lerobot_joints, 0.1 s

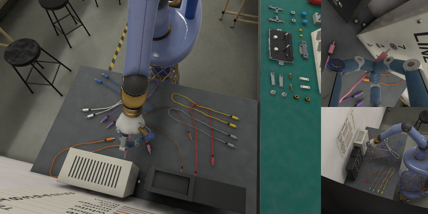R joints -15 30 -10 112 -17 4 90, 627 39 166, 56 -4 -82, 34 -90 27, 0, tips 0 -8 134, 5 3 131, -7 6 134. Torso joints 573. Base. Camera 727 165 809, -39 -7 -92, -22 98 2
{"j1.pos": -15.0, "j2.pos": 30.5, "j3.pos": -10.3, "j4.pos": 112.0, "j5.pos": -17.5, "j6.pos": 4.3, "j7.pos": 89.7, "grip.pos": 0, "thumb_x.pos": 0.0, "thumb_y.pos": -8.2, "thumb_z.pos": 133.5, "index_x.pos": 5.3, "index_y.pos": 3.4, "index_z.pos": 130.7, "middle_x.pos": -7.4, "middle_y.pos": 6.3, "middle_z.pos": 133.8, "t1.pos": 573.3, "forward.pos": 0.0, "left.pos": 0.0, "turn_left.pos": 0.0}

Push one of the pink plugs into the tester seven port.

{"j1.pos": -15.2, "j2.pos": 30.4, "j3.pos": -10.6, "j4.pos": 112.2, "j5.pos": -17.5, "j6.pos": 4.0, "j7.pos": 89.7, "grip.pos": 0, "thumb_x.pos": 0.0, "thumb_y.pos": 2.8, "thumb_z.pos": 125.4, "index_x.pos": -4.7, "index_y.pos": -2.6, "index_z.pos": 122.5, "middle_x.pos": 6.6, "middle_y.pos": -3.7, "middle_z.pos": 120.8, "t1.pos": 573.3, "forward.pos": 0.1, "left.pos": 0.0, "turn_left.pos": 0.0}
